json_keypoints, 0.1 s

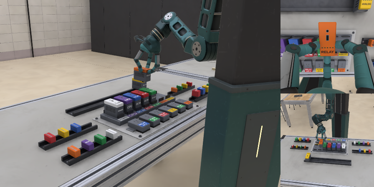R 421 122 968, 20 11 -97, 1 -99 -11, 31, tips 0 -25 151, 23 13 151, -16 10 148. Base. Camera -704 554 1245, 89 -32 -31, -33 -94 2
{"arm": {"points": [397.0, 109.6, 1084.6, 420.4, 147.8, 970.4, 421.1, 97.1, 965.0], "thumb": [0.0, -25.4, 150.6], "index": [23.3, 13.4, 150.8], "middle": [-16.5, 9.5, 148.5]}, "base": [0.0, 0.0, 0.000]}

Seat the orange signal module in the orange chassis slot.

{"arm": {"points": [375.3, 70.5, 1061.8, 398.6, 100.9, 946.6, 399.1, 65.1, 943.0], "thumb": [0.0, 10.1, 127.9], "index": [-19.7, -12.6, 114.3], "middle": [17.5, -9.5, 120.5]}, "base": [-0.1, 0.0, 0.000]}
